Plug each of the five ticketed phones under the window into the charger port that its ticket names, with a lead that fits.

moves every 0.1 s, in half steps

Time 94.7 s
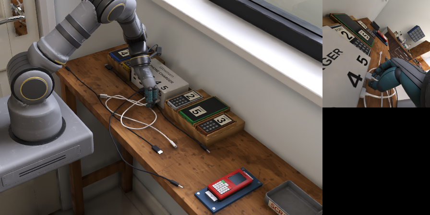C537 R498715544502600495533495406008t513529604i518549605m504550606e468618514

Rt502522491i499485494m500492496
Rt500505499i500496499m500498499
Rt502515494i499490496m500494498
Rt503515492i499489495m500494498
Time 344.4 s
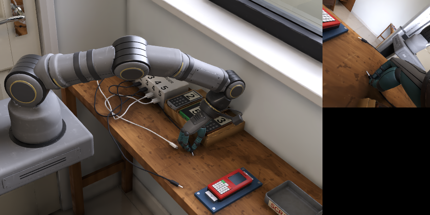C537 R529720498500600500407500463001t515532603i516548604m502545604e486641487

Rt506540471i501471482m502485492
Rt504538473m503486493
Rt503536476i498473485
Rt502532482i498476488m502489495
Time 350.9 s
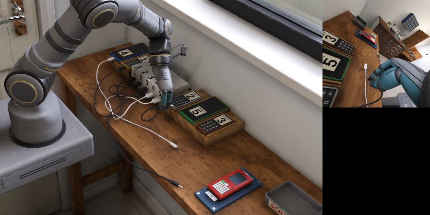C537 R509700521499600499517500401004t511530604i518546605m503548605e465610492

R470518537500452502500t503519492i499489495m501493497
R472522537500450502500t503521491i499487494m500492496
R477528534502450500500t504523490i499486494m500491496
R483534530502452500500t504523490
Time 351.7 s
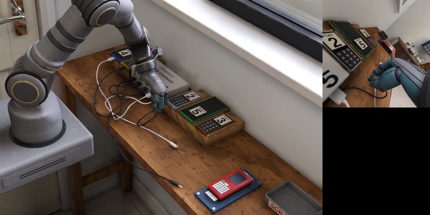C537 R505710531498600499558500418004t510530604i518546605m503548605e465611496

R519516512t504513495
Rt504511497i499493497m501495498
Rt503512496i499492497m501494498
Rt504520492i499487494m501492496
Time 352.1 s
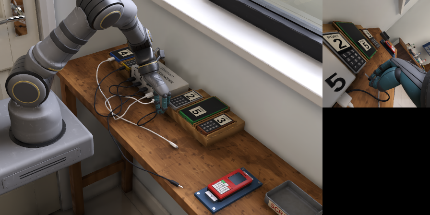C537 R507711532498600499558500419004t511530604i517546605m504547605e467613497

R502500500
Rm500493497
Rt504521492m500493497
R508498503498504498500t504522491i500487494
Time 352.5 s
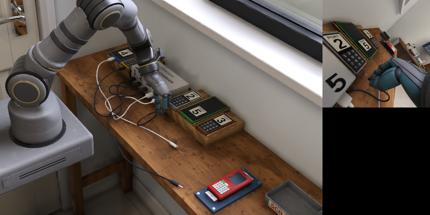C537 R507711532499600499558500419003t512530604i517546605m504547605e468613497

R513498507498506496500
R517500510498506496500t503519493i499488496
R517500508t503517494i497491496m500493497
R513500507500502498500t503515495i497492497m500494498
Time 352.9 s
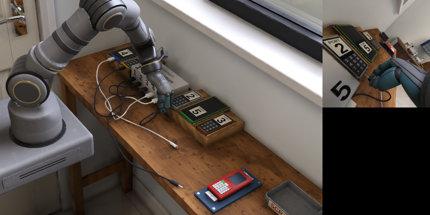C537 R509711533500600498556498417004t512530604i518546605m504547605e469615498

R509500507t503511496i498494497m500496498
R508498505t503509497i499495498m500497498
R508498505t502506498i500496498e508508497
Rt502508498i500495498
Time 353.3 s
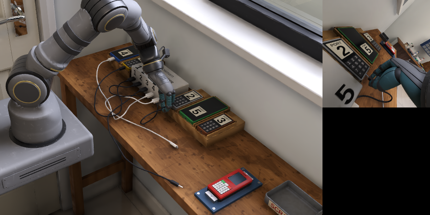C537 R511711534501600498555498417005t512529604i518547605m503547605e470616499

Rt502513496i499492497m500496498
Rt503520492i499488495m501494497
Rt503522491i499486494m501493497
Ri499487494
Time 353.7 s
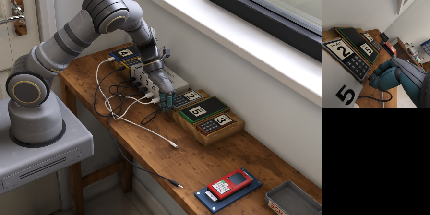C537 R511711534501600498555498417004t512530604i519546605m504547605e470616498

Rt503520492
Ri498488495
R502500500t505528487i499483492m500490495
R504500502502496500500t506534481i499479488m500488493
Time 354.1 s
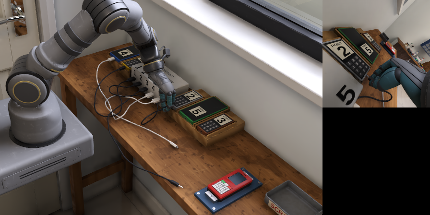C537 R511711534501600498555498417003t512531604i516546605m504547605e470616498

R508500505i499477488
R509500507500496498500t506534480m500487493
R511500507500502498500
R511500507498508498500
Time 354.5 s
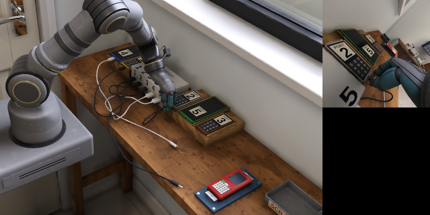C537 R512711535502600499556498417002t511531604i518546605m502547605e471617499

R509500507498514500500
R509502509498516500500
R509502509498514498500
R511502509500512498500
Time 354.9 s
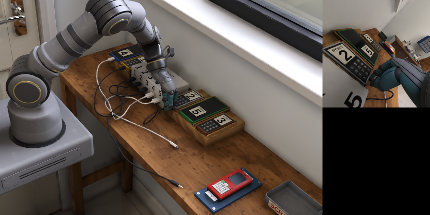C537 R513711536502600497550497413002t509531604i518545605m501547605e472619500

R511500509500510498500
hold
R509500507
hold
